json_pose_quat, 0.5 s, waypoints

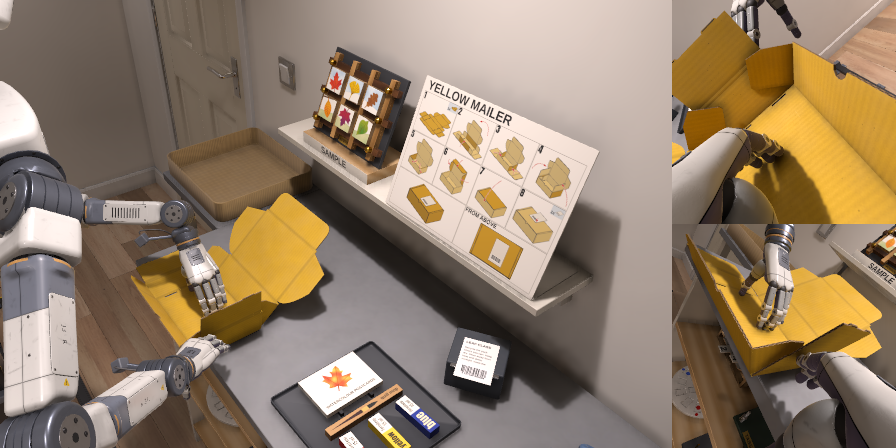R 264 -214 863, 21 17 -96, 75 60 27, 96, tips 26 -3 126, 17 127 112, 4 112 125, -13 112 120, -30 108 100. L 383 23 835, 1 -3 -100, 9 100 -2, 96, tips 16 9 122, 21 -105 124, 5 -105 125, -13 -107 121, -28 -105 102. Base. Camera -53 -1118 1899, 49 65 -58, 79 -61 -1
{"right": {"position": [0.264, -0.214, 0.863], "rotation": [0.056, 0.430, 0.893, 0.122], "gripper": 0.096, "thumb": [0.026, -0.003, 0.126], "index": [0.017, 0.127, 0.112], "middle": [0.004, 0.112, 0.125], "ring": [-0.013, 0.112, 0.120], "little": [-0.030, 0.108, 0.100]}, "left": {"position": [0.383, 0.023, 0.835], "rotation": [0.007, 0.046, 0.999, -0.013], "gripper": 0.096, "thumb": [0.016, 0.009, 0.122], "index": [0.021, -0.105, 0.124], "middle": [0.005, -0.105, 0.125], "ring": [-0.013, -0.107, 0.121], "little": [-0.028, -0.105, 0.102]}, "base": [0.000, 0.000, 0.000]}

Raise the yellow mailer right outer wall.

{"right": {"position": [0.261, -0.216, 0.852], "rotation": [0.045, 0.429, 0.897, 0.094], "gripper": 0.095, "thumb": [0.015, -0.012, 0.123], "index": [0.022, 0.086, 0.129], "middle": [0.004, 0.107, 0.125], "ring": [-0.012, 0.107, 0.121], "little": [-0.029, 0.105, 0.102]}, "left": {"position": [0.382, 0.026, 0.826], "rotation": [0.001, 0.049, 0.999, -0.002], "thumb": [0.015, 0.008, 0.122], "index": [0.022, -0.105, 0.125], "middle": [0.005, -0.103, 0.127], "ring": [-0.013, -0.108, 0.121]}}
